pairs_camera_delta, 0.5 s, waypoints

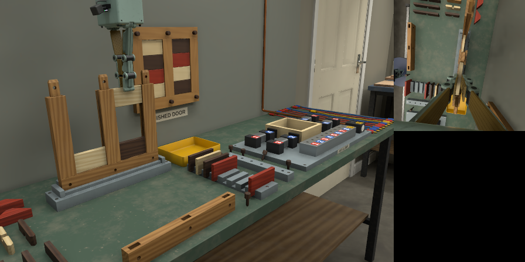R -208 -141 965, 3 96 28, -68 -18 71, 11. Base. Camera 412, -3 -96 -28

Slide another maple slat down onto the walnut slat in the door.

position x=+3 y=+93 z=+27 rotation rx=+0.1 ry=-0.1 rz=+0.2 grip=-11 | base forward=+0 left=+0 turn_left=+0.0
